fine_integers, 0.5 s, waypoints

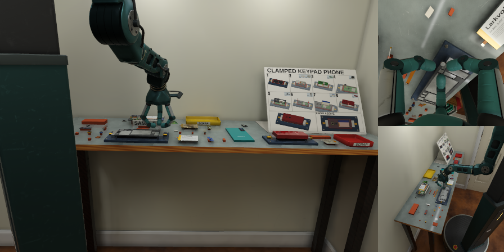R 321 189 35, 0 1 -100, -65 -76 0, 23, tips 0 -20 137, 17 10 136, -17 10 137. Base. Camera -186 -544 296, 65 71 -28, 75 -67 3
32071,18892,3504,-29410,10902,48,2303,0,-1973,13658,1727,997,13636,-1713,989,13672,0,0,0

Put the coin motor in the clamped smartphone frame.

32590,19109,2569,-32199,10331,1224,2296,0,-1965,13657,1721,963,13628,-1705,942,13655,-23,0,2
